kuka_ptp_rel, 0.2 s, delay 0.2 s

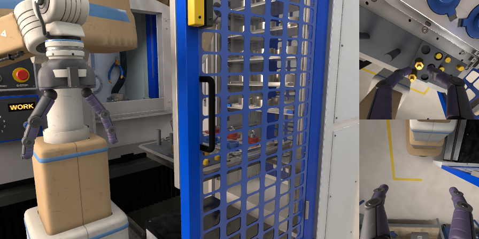R joints 21 -6 -43 93 24 -115 -69, 340 -65 183, 0 0 -100, 0 100 0, 126, tips 0 -74 146, 0 74 147. L joints -25 81 -54 126 -15 -43 -54, 47 403 83, 0 0 -100, 86 51 0, 31, tips 0 24 146, 0 -23 146. Torso joints 736. Base. Camera 833 -186 304, -80 58 -17, 59 81 -2

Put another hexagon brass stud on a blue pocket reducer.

L: PTP_REL {A1 0.01, A2 -0.01, A3 0.02, A4 0.00, A5 -0.05, A6 -0.01, A7 0.03}
L: GRIP(30.9)
